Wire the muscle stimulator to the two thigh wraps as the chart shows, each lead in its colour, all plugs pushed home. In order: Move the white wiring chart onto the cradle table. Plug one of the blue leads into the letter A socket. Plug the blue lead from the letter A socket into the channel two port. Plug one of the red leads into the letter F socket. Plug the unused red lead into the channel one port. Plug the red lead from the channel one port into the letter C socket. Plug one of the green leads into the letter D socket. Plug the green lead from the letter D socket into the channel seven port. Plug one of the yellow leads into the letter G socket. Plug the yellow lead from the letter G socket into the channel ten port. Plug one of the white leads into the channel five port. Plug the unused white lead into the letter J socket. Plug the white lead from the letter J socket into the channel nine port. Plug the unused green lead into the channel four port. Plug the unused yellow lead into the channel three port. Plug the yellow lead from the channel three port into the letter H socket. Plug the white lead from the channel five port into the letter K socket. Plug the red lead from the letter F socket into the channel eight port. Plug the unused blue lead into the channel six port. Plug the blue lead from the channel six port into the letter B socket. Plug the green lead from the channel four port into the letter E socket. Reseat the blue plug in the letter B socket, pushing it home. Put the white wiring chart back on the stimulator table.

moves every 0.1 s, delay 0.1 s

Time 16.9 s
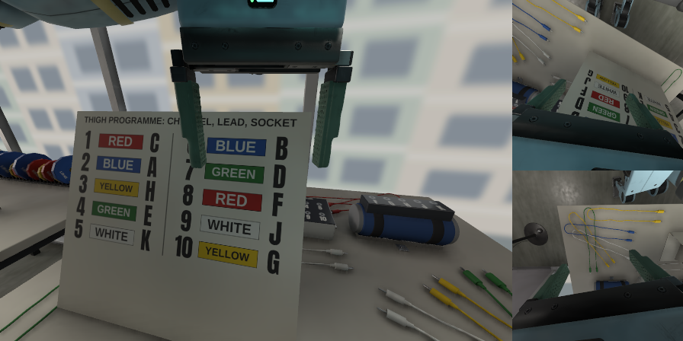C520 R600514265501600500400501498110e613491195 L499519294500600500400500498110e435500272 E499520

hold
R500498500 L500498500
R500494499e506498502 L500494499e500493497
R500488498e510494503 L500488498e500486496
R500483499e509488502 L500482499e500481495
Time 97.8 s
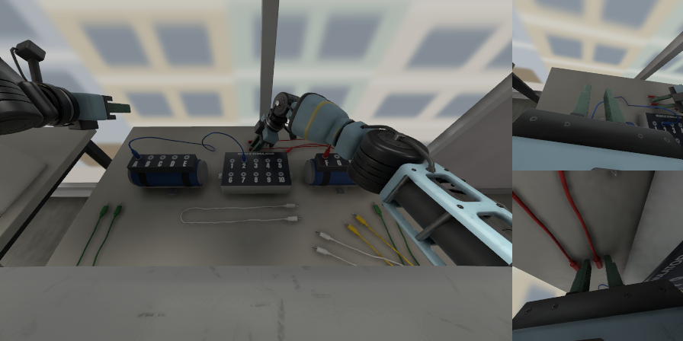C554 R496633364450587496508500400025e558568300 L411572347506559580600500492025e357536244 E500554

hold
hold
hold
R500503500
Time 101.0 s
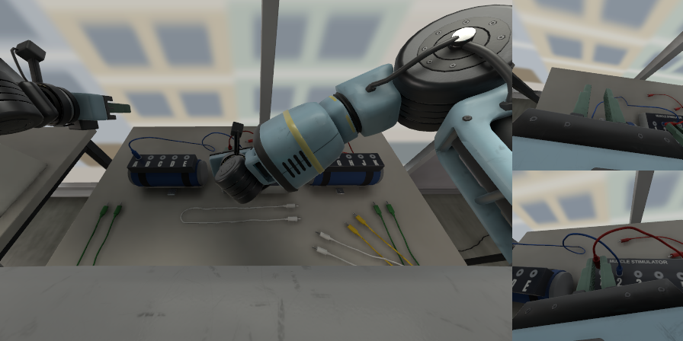C554 R479605339478551583597500525011e553531300 L411572347507559580600500492025e357536244 E500554

R500508500
hold
hold
R500500500
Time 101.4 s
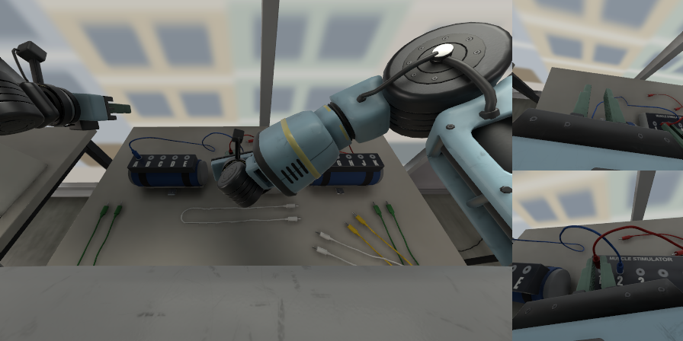C554 R479608339478551583597500525011e553534301 L411573347507559580600500492025e357536244 E500554

hold
hold
R500502501501500501500
R500505502
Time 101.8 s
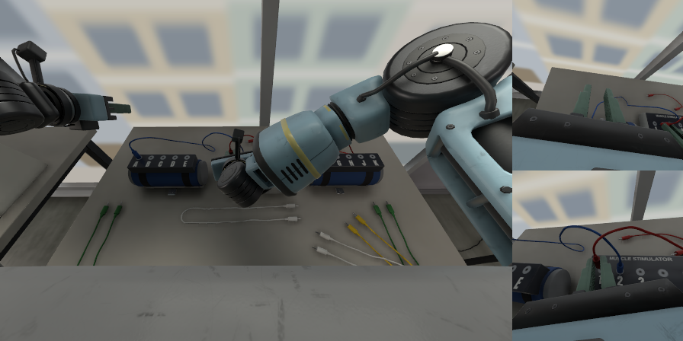C554 R479608339478551583597500525011e553534301 L411573347507559580600500492025e357536244 E500554

R500507502501500500500
R499506502
R499505502
R500505502
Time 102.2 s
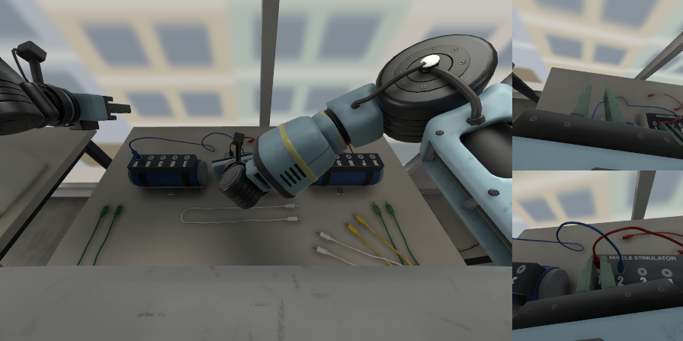C554 R479611340478549584597500525011e552536301 L411573347506559580600500492025e357536244 E500554

R500505501
R500504501
R500504501
R500505500
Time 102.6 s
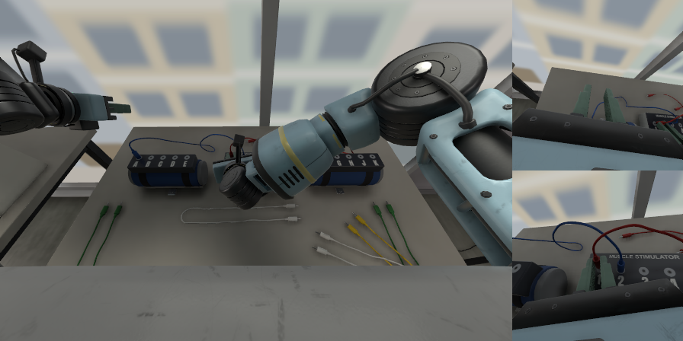C554 R479613341478550584597500525011e552538301 L411573347507559580600500492025e357536244 E500554

R500506500
R500508500e497503500
R500509500e497504500
R500510500e497505500
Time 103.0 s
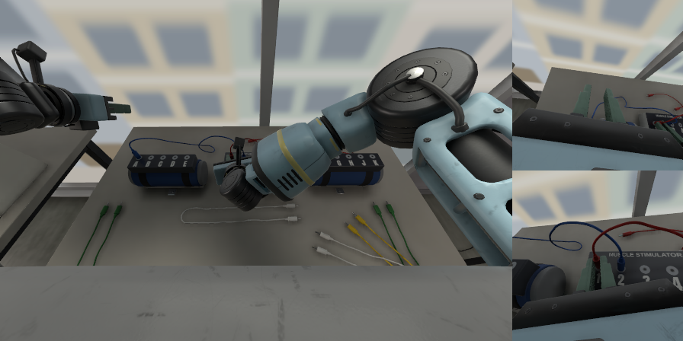C554 R479615341478549584597500525011e551539301 L411573347506559580600500492025e357536245 E500554

R500512500
R500512500
hold
hold
